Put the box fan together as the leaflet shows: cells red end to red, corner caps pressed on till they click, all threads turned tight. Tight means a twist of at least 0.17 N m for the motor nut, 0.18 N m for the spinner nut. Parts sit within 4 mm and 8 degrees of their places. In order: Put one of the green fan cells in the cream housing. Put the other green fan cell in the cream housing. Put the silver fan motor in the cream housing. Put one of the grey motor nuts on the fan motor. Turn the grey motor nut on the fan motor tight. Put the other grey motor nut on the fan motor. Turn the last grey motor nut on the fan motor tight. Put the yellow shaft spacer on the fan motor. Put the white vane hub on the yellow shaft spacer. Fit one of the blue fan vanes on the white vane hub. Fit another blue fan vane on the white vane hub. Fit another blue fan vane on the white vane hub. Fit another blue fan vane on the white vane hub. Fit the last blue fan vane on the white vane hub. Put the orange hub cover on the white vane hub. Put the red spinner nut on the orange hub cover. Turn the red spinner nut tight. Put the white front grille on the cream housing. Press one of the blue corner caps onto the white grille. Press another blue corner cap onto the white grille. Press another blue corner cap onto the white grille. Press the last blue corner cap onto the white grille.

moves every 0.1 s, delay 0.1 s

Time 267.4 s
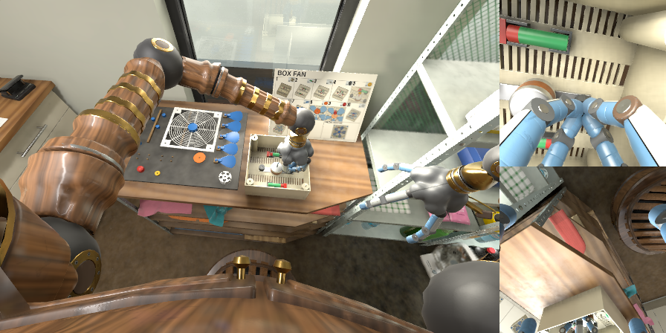C560 R614653305486599510402488483195t500390679i609500679m500609679r391500679e651628208 L547695358507600500568496573007t500513679i510499678m499486680r488500679e448578360 E506560

L499495499500494499500r500499500e495505500
L499496499498471499500r501500499
L498498498497457500500i501500500r501501500
L499499499497454500500i500500499r501501500e498511498
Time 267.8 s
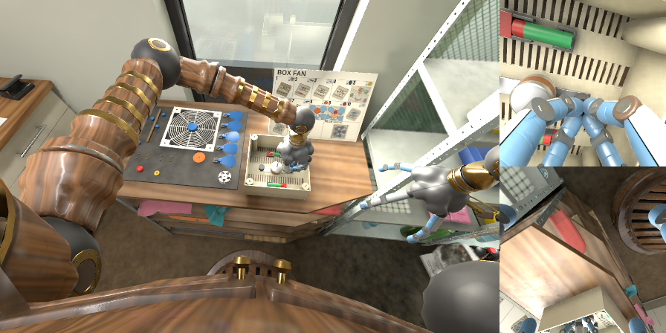C560 R614652305486599510402488483195t500390679i609500679m500609679r391500679e651627207 L546693358507600499551497586007t500513679i512500679m500487680r487499679e446578359 E506560

L499500499497454500500
L499499499497453500500e498511498
L499500499496453500500
L500499499496454500500i499500500e499511498
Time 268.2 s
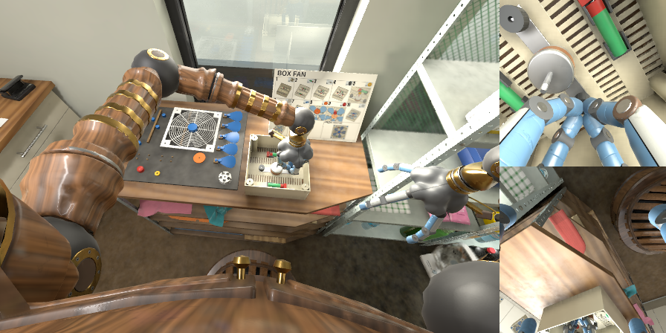C560 R614653305486598510402488483195t500390679i609500679m500609679r391500679e651627207 L546693358507600500480502598007t500513679i512500679m500487679r487500679e444584359 E506560

L499500499497454501500
L499499500497454501500e499510498
L499500499497453500500
L499500499497453500500e497513497
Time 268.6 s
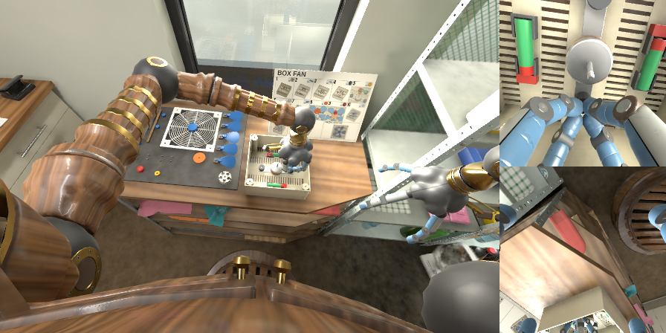C560 R614653305486598510402488483195t500390679i609500679m500609679r391500679e651627207 L546693358507600499420506560007t500513679i512500679m500487679r487500679e443588358 E506560

L499499499497454500500
L499499499497454500500e498513496
L499500499497454500500
L499500499497454500500e499514496
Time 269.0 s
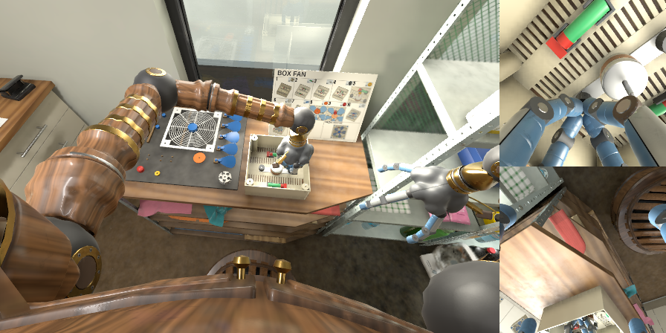C560 R614653305486599510402488483195t500390679i609500679m500609679r391500679e651628207 L546693358507600500401507492007t500513679i512500679m500487679r487500679e441594356 E506560

L499500499497453500500
L499499499497453500500e498516495
L498500499496454500500
L499499499497453500500e499517493
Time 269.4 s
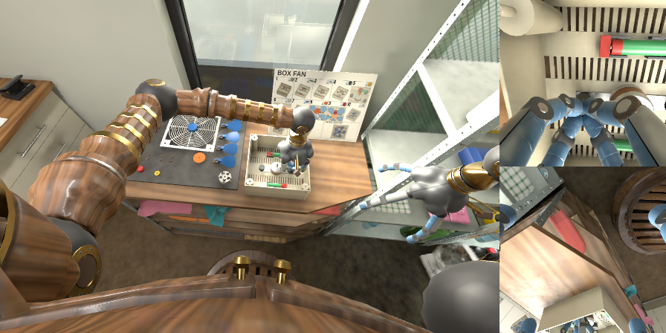C560 R614653305486598510402488483195t500390679i609500679m500609679r391500679e651627207 L546693358507600500431505427007t500513679i512500679m500487679r487500679e439601354 E506560

L499499499497452500500
L499500499497452500500e500519492
L499500499497452500500
L499499499498466500500e501512495
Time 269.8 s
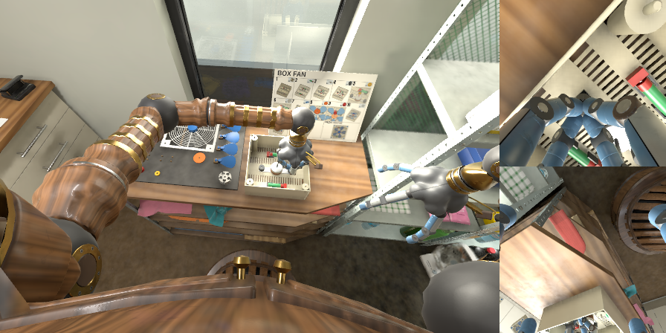C560 R614653305486598510402488483195t500390679i609500679m500609679r391500679e651627207 L546693358507600500499500400007t500513679i512500679m500487679r487500679e438609351 E506560

L499500499499487500500
L499500499500498500500
L499499499
hold
hold
